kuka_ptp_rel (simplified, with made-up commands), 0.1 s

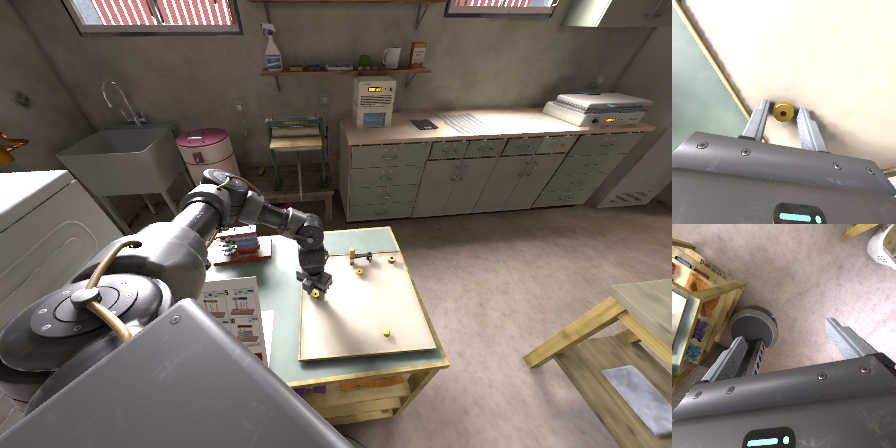R joints -26 135 18 109 -61 31 135, 450 -468 1202, 0 0 -100, 0 -100 0, 110. L joints 73 48 -112 98 -57 -15 -37, 444 362 823, 0 0 -100, 10 -100 0, 40. Torso joints 842. Base. Head 35 41. Camera 119 48 1545, 61 43 -66, 57 -82 0

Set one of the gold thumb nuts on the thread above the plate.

L: GRIP(0.0)
